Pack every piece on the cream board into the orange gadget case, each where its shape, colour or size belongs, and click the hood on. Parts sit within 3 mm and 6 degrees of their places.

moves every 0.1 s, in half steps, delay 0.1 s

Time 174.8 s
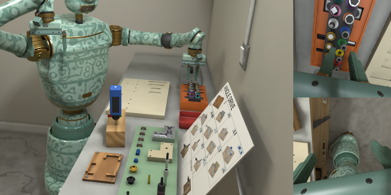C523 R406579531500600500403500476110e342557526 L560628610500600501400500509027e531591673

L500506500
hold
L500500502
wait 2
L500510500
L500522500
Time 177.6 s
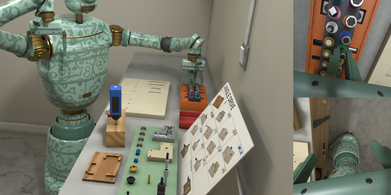C523 R406579531500600500403500476110e342557526 L560635610499600493400500509011e531597678

hold
L500500500
L500500500
hold
hold
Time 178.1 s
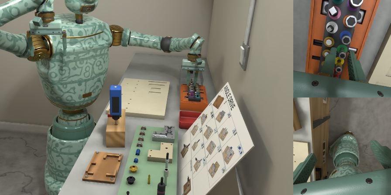C523 R406579531500600500403500476110e342557526 L560635610499600492400500509023e531597678

hold
L500486502500500500514
L500470504
L500456520
L504452541
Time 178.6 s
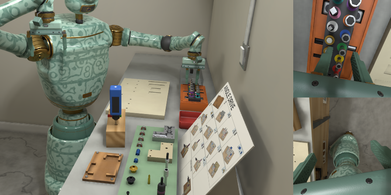C523 R406579531500600500403500476110e342557526 L560630612499600492400500509037e531594679

L508466567502500500500
L510482587504500500500
L513488602504500500500e491498577
L514488610504500500500
L514490612504502498500
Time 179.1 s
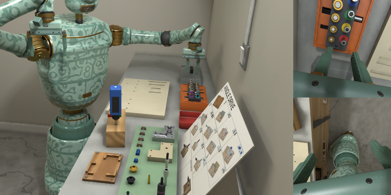C523 R406579531500600500403500476110e342557526 L563624631499600494400500509037e531592692

L516490614504500498500
L516490614506500501500
L514490612
L512490608504500500500
L513492602504500500500
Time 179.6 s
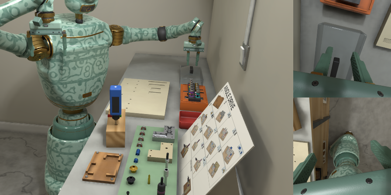C523 R406579531500600500403500476110e342557526 L566621663500600497400500509037e522589717

L510502585504500500500
L508516565504500500500
L505524539
L502524518
L501516506
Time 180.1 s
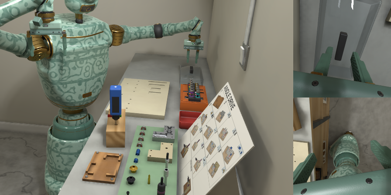C523 R406579531500600500403500476110e342556526 L568625677500600500400500509037e517588725

L500508502
hold
hold
hold
L502512500
L504526502
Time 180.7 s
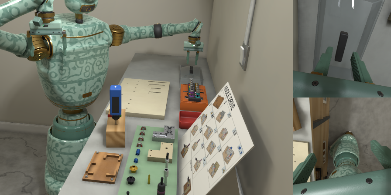C523 R406579531500600500403500476110e342556526 L568626678500600500400500509037e517588726

L502540502
L502546502500500498500
L500540500
L500526500
L498512500
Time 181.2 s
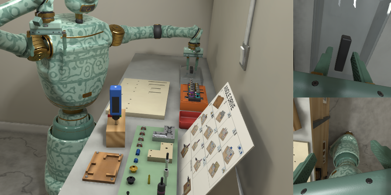C523 R406579531500600500403500476110e342556526 L569636678500600500400500509037e516589727

L498506502
hold
L500500500
hold
L500498500500500500462
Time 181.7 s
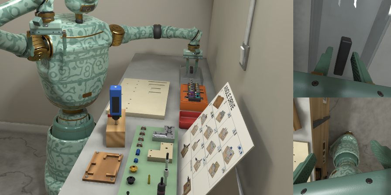C523 R406579531500600500403500476110e342556526 L569638678501600500400501509037e516589727

hold
hold
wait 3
L500486500
L500470500
L498444502
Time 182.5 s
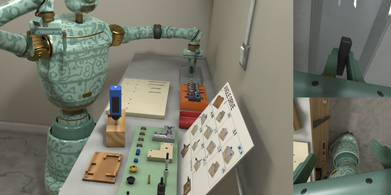C523 R406579531500600500403500476110e342556526 L569636678500600500400500509017e516589727

L498424502
L498410502
L500410498
L499420484
L497434464
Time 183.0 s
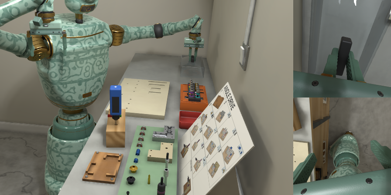C523 R406579531500600500403500476110e342556526 L569617678500600500400500509017e519587722

L494458437e524480458
L492480417e524476452
L489492403e525472446
L489496397e526478436
L490496393e525484428
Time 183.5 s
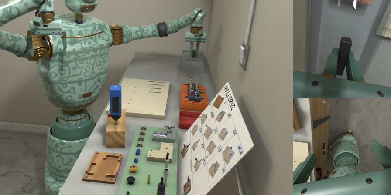C523 R406579531500600500403500476110e342557526 L567610658500600501400500509017e526581708

L488498390
L488498390
L488498390
L490498389
L490498393
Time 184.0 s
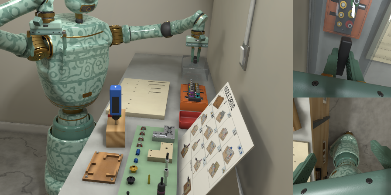C523 R406579531500600500403500476110e342556526 L565610630500600501400500509017e531578686

L489498403
L490500415
L492510433
L494524453
L498540478
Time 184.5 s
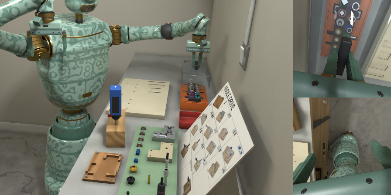C523 R406579531500600500403500476110e342556526 L564611607500600501400500509017e530578667

L499550494
L500542500
L500528500
L498512500
L498506502
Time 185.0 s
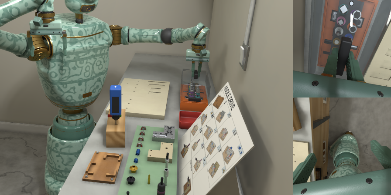C523 R406579531500600500403500476110e342556526 L564621605501600500400501509017e531583667

hold
hold
hold
L498500502
L500504502
L500508502
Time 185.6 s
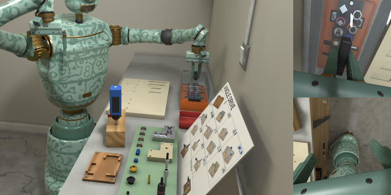C523 R406579531500600500403500476110e342556526 L563623605501600500400501509017e531584668

L500508502
L498508502
L498508502
L498508502
L500508500
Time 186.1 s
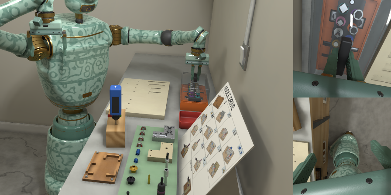C523 R406579531500600500403500476110e342556526 L564625606501600500400501509017e531586668

L500508500
L498510500
L498512502
L498516502
L500520502
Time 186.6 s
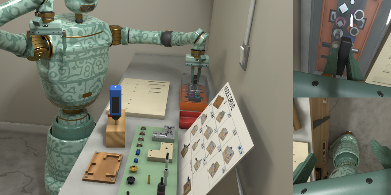C523 R406579531500600500403500476110e342556526 L563627606500600500400500509017e531587668

hold
L500520502
hold
hold
L498512502
L498506502
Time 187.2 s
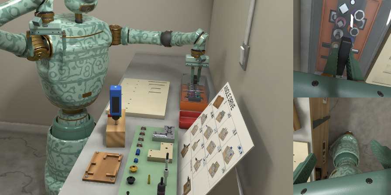C523 R406579531500600500403500476110e342557526 L564627605500600500400500509017e531587668

L498500504
L498494504
L498492504
L498490502
hold
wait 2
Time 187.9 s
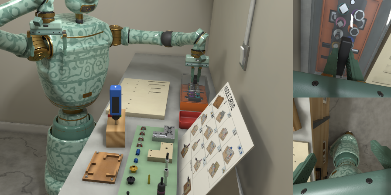C523 R406579531500600500403500476110e342556526 L564627605500600500400500509017e531587668

L498494502
L498498502500500500523
hold
hold
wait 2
L500492500
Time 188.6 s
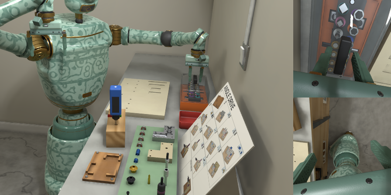C523 R406579531500600500403500476110e342556526 L564627606500600500400500509040e531587668

L500478502
L498460502
L493446505
L483442512
L472448520
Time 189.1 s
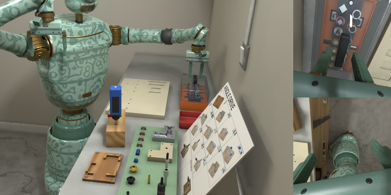C523 R406579531500600500403500476110e342556526 L563618606500600500400500509040e531581669

L468456525
L468466523
L474476518
L485484511
L491492505
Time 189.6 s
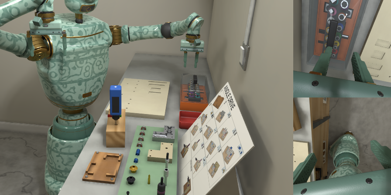C523 R406579531500600500403500476110e342556526 L556609611500600500400501509040e531576675

hold
hold
hold
hold
hold
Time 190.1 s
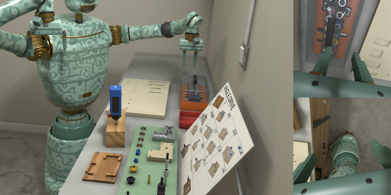C523 R406579531500600500403500476110e342556526 L555609611500600500400500509040e531575676

hold
hold
hold
hold
hold
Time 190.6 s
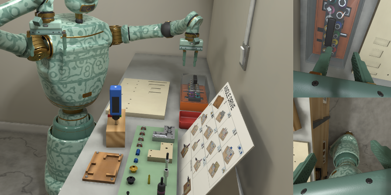C523 R406579531500600500403500476110e342556526 L555609611500600500400500509040e531575676

done
